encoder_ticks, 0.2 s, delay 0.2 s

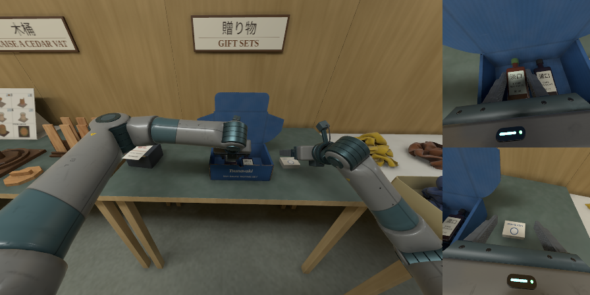R joints 47 39 -28 126 -147 94 39, 695 -260 922, 82 9 -57, 11 -99 0, 103. L joints 95 19 -91 110 -126 93 95, 679 19 894, 65 5 -76, 7 -100 0, 54. Torso joints 547. Base. Head 6 33. Camera 144 7 1292, 83 8 -55, 10 -100 0
2588,2494,1725,3485,376,3112,2491,103,3123,2260,1017,3305,612,3109,3127,54,547,0,0,2048,2111,2425

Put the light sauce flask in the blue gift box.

2536,2484,1704,3447,320,3042,2484,103,3099,2261,1002,3307,582,3099,3136,40,548,0,0,2048,2110,2425
